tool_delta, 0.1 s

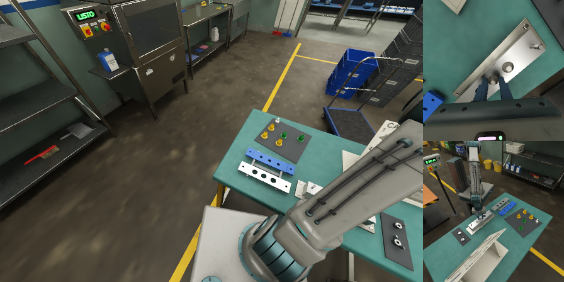R 523 621 198, 0 100 0, 35 0 -94, 24. Base. Camera 688, 0 78 63, 100 0 0

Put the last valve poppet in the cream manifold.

R500500493 B500500500
